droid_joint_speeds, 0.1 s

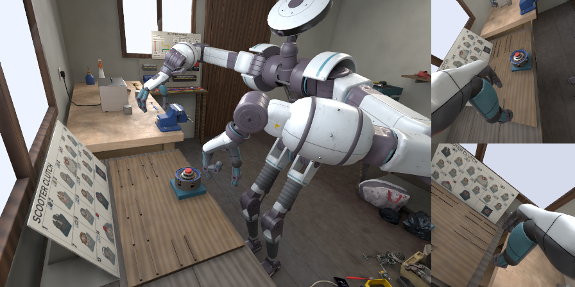R joints 127 81 -104 131 -118 66 -123, 594 -342 286, 1 1 -100, 100 0 1, 80, tips 21 8 153, 30 108 155, 6 108 154. L joints 92 68 -68 118 94 -70 -18, 592 255 242, -7 14 -99, -40 90 16, 46, tips 21 -12 152, 21 -103 153, 8 -54 93. Torso joints 486. Base. Camera 953 734 647, -51 -74 -44, -84 53 8

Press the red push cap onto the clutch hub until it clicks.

done
